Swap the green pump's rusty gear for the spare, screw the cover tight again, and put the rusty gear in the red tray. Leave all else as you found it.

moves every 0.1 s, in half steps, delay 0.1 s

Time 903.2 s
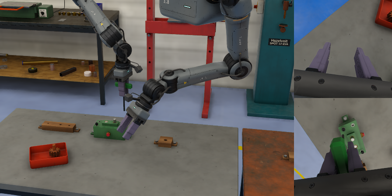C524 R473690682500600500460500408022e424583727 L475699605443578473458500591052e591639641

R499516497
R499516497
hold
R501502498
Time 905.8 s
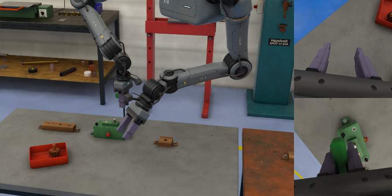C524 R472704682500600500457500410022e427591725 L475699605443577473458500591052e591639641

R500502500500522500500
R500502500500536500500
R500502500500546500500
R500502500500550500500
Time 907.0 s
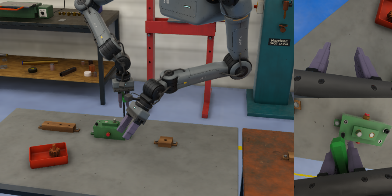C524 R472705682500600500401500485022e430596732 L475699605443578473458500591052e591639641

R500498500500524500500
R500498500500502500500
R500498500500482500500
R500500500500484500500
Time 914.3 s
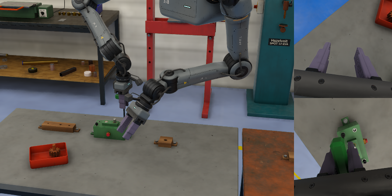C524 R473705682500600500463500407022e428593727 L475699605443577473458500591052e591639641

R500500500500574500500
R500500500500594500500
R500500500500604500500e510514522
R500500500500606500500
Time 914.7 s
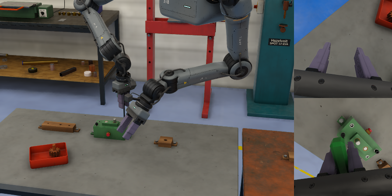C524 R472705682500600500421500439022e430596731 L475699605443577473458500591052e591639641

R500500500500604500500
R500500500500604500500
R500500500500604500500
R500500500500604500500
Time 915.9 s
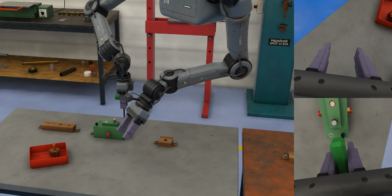C524 R472705682500600500520500598022e439606743 L475700605443578473458500591052e591639641

R500500500499606502500
R500500500499604502500e512510512
R498500499500604500500
R498500499500604500500
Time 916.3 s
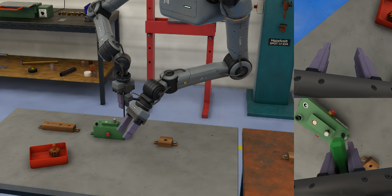C524 R472705682500600500585500553022e442608746 L475700605443578473458500591052e591639641

R500500500500604500500
R500500500499604502500
R500500500500604500500
R498500499500602500500e512508507
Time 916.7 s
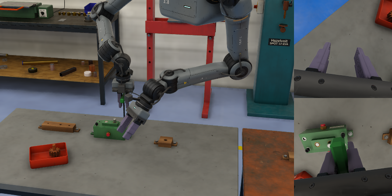C524 R472705682500600500597500476022e446612749 L475699605443578473458500591052e591640641

R500500500500584500500
R500498500500560500500
R500494500500530500500
R500490500500506500500
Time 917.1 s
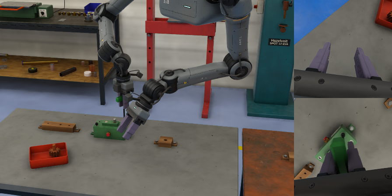C524 R472705682500600500564500423022e449613750 L475700605443578473458500591052e591639641

R500490500500478500500
R500494500500452500500
R500498500500426500500
R499498502500406500500
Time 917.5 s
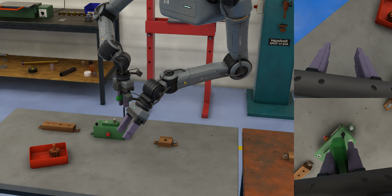C524 R472704682500600500574500433022e448613750 L475699605443577473458500591052e591639641

R497498501500396500500
R498500499500394500500e479484488
R501500498500394500500
R500498500500394500500
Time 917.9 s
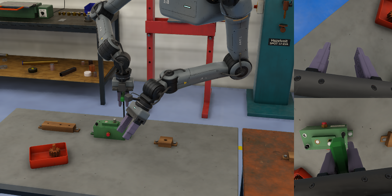C524 R472704682500600500600500504022e444610748 L475699605443577473458500591052e591639641

R500500500500394500500
R500500500500394500500
R500498500500396500500
R500498500500394500500e483484485
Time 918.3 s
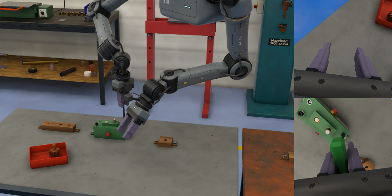C524 R472704682500600500566500575022e441607746 L475699605443577473458500591052e591639641

R500500500500394500500
R501500498500394500500
R503500499500394500500
R500498500500396500500
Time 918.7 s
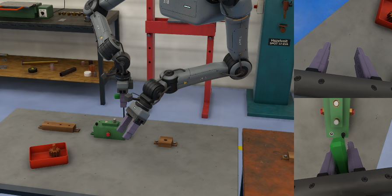C524 R472704682500600500490500600022e438605743 L475699605443577473458500591052e591639641

R499498502500396500500e483482485
R500498500500394500500
R500500500500394500500
R500500500501394498500
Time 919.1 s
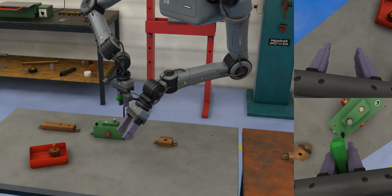C524 R472704682499600500421500561022e435601739 L475699605443577473458500591052e591639641

R500498500500394500500
R500498500500394500500
R500500500500394500500e486482477
R500500500500394500500
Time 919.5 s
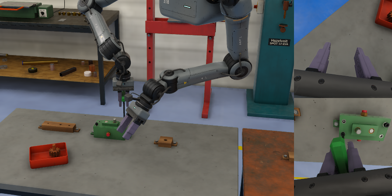C524 R473704682500600500401500484022e432598736 L475699605443577473458500591052e591639641

R500498500500394500500
R500498500501398498500
R500500500501418498500
R500500500500442500500
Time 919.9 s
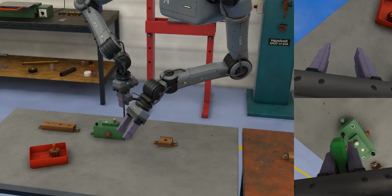C524 R473704682500600500443500418022e429595731 L475700605443577473458500591052e591639641

R500504500500468500500
R499506502
R500506500
R500506500
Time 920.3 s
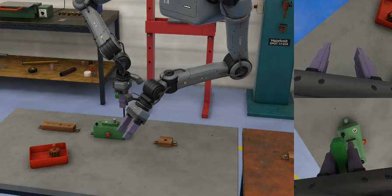C524 R472705682500600500468500405022e428594729 L475699605443577473458500591052e591639641

R500504500
hold
hold
R500500500500522500500
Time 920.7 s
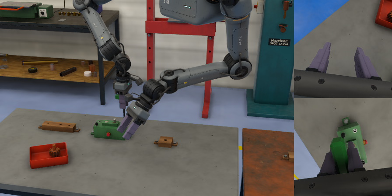C524 R472705682500600500468500405022e429594729 L475699605443577473458500591052e591639641

R500500500500550500500
R500500500500576500500
R500500500500594500500e509512520
R500500500500604500500
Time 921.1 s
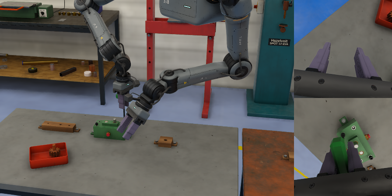C524 R472706682500600500437500422022e430596731 L475699605443577473458500591052e591639641

R500500500500606500500
R500500500500606500500
R500500500500606500500
R500500500500606500500
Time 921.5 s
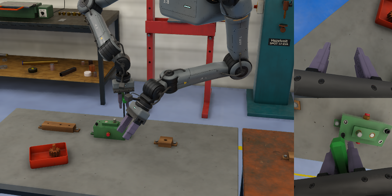C524 R472706682500600500400500492022e433600736 L475699605443578473458500591052e591639641

R500500500500606500500e511512516
R500500500500606500500
R500500500500606500500
R500500500500606500500
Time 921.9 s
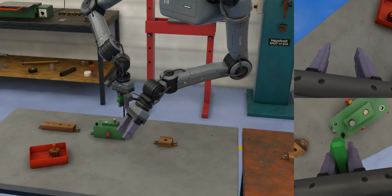C524 R472706682500600500426500567022e436603740 L475699605443577473458500591052e591639641

R500500500500606500500
R498500499500606500500
R498500499500606500500e511510509
R500500500500608500500
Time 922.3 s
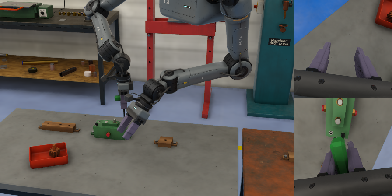C524 R472706682500600500498500600022e440606744 L475699605443578473458500591052e591639641

R500500500500606500500
R500500500500606500500
R500500500500606500500
R500500500502606501500
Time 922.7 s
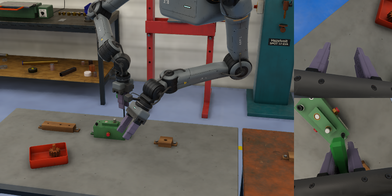C524 R472706682500600500572500569022e443609747 L475699605443578473458500591052e591639641

R500500500502606501500e513512505
R500500500500606500500
R499500502500606500500
R500500500500606500500
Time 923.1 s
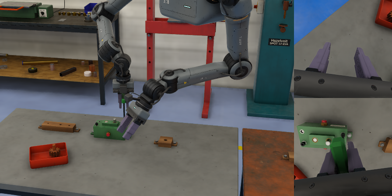C524 R472706682500600500600500495022e447612749 L475699605443578473458500591052e591639641

R500500500500602500500
R500500500500584500500
R500498500500560500500e505504503
R500494500500532500500
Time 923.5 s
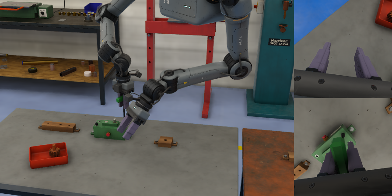C524 R472706682500600500570500429022e451615751 L475699605443578473458500591052e591639641

R500490500500506500500
R500490500500478500500
R500494500500454500500
R498496499500426500500
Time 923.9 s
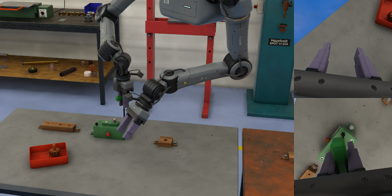C524 R473704682500600500565500424022e450614751 L475699605443577473458500591052e591639641

R500498500500404500500
R500500500500396500500
R500500500500394500500
R498500499500394500500e479484488
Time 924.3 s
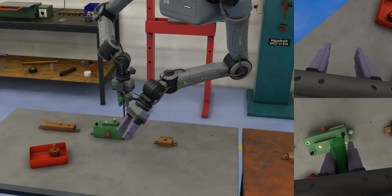C524 R472704682500600500598500481022e447612749 L475699605443577473458500591052e591639641

R500498500500394500500
R500498500500394500500
R500500500500396500500
R498500499500396500500
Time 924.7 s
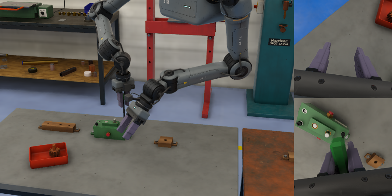C524 R472704682500600500581500559022e443609747 L475699605443577473458500591052e591639641

R500500500500394500500
R500500500500394500500e482484487
R500498500500394500500
R500498500500394500500
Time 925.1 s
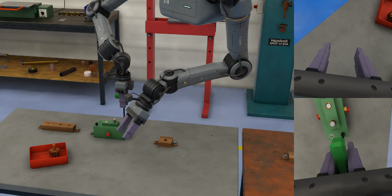C524 R472704682500600500513500599022e440607745 L475699605443577473458500591052e591639641

R502500501500394500500
R500500500500394500500
R501498498500394500500
R501498498500394500500e482482483
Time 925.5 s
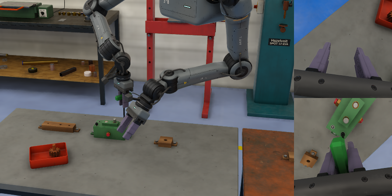C524 R472704682500600500436500577022e437604742 L475699605443577473458500591052e591639641

R500498500500396500500
R499498502500396500500
R502500501501394498500
R501500498501394498500
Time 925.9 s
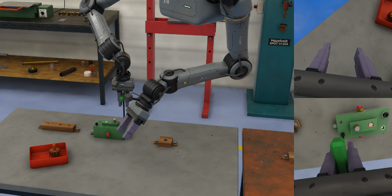C524 R472704682500600500400500507022e434600738 L475699605443577473458500591052e591639641

R498500499500394500500
R499500502500394500500
R500498500500398500500e483480478
R500498500500416500500
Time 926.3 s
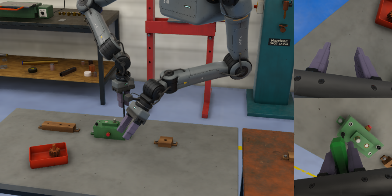C524 R472704682500600500426500432022e431598734 L475699605443577473458500591052e591639641

R500500500500440500500
R500504500500468500500
R500506500
R500506500
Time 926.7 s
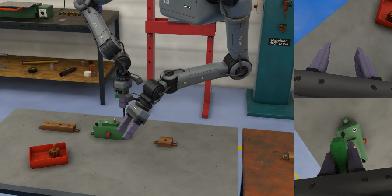C524 R472704682500600500466500406022e429595731 L475699605443577473458500591052e591639641

R500506500
R500504500
hold
hold
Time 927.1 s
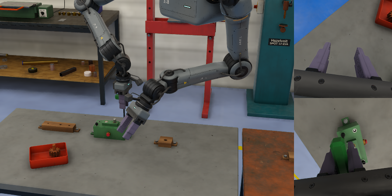C524 R472706682500600500466500406022e430596731 L475699605443577473458500591052e591639641

R500500500500522500500
R500500500500550500500
R500500500500576500500
R498500499500596500500
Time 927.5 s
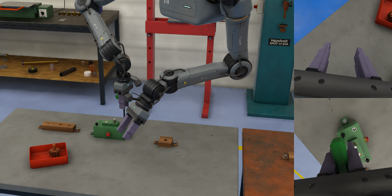C524 R473706682500600500449500414022e430597732 L475699605443577473458500591052e591639641

R498500499498604499500
R500500500498606499500
R500500500500606500500
R500500500500606500500e511512513
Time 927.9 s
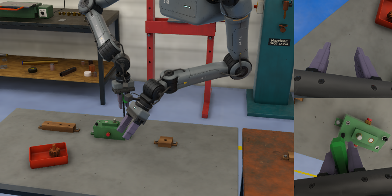C524 R472706682500600500403500474022e434600737 L475699605443578473458500591052e591639641

R500500500500606500500
R498500499500606500500
R500500500500606500500
R500500500500606500500
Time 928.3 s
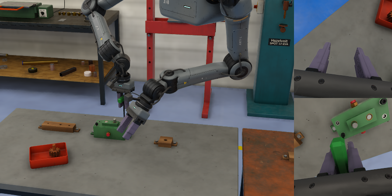C524 R472706682500600500415500552022e436604741 L475699605443577473458500591052e591640641

R500500500500606500500
R498500499500606500500
R498500499500606500500
R500500500502606501500e511510509
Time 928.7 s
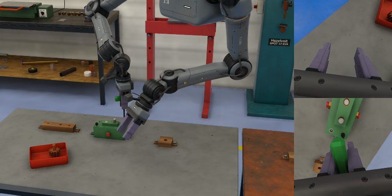C524 R472706682500600500480500598022e440607745 L475699605443578473458500591052e591640641

R500500500502606501500
R500500500500606500500
R500500500499606502500
R500500500500606500500
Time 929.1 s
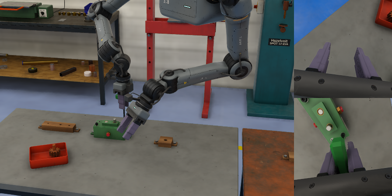C524 R472706682500600500558500582022e444610747 L475699605443578473458500591052e591639641

R498500499500606500500
R500500500500608500500e514512508
R500500500500606500500
R500500500500606500500
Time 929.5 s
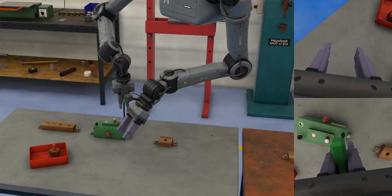C524 R472706682500600500599500513022e447613749 L475700605443578473458500591052e591639641

R500500500500606500500
R500500500500602500500
R500500500500584500500
R500498500500560500500
